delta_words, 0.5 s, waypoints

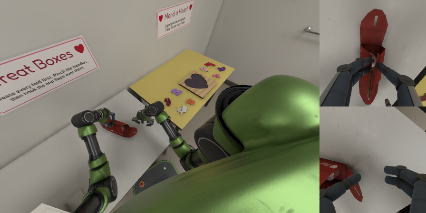R -120 716 338, -14 99 0, 99 14 -7, 46, tips 0 -32 130, 12 30 130, -12 31 131. L -334 673 330, 3 99 10, 35 -11 93, 10, tips 0 17 146, 12 -10 147, -12 -10 147. Base. Camera 1570, 0 82 57, 100 0 0

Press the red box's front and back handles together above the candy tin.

R right 6 down 29 near 84 tipaway 1 cw 5 tipleft 8 open 1t500500499i500500500m500500500 L left 1 down 14 near 1 tipaway 3 tipright 1 close 10t500494501i500504499m500504499 B500500500
